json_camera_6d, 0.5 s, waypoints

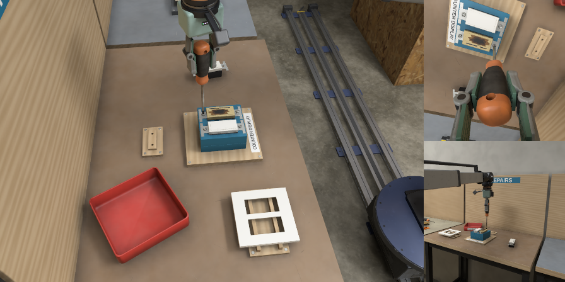R -21 -164 753, 0 62 78, -91 33 -27, 32. Base. Camera 700, 0 -63 -77
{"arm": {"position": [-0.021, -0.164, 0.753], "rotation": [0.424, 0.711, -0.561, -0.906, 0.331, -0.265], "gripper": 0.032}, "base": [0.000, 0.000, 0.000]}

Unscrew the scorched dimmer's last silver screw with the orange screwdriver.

{"arm": {"position": [-0.021, -0.167, 0.748], "rotation": [0.505, 0.677, -0.536, -0.863, 0.394, -0.315], "gripper": 0.000}, "base": [0.000, 0.000, 0.000]}
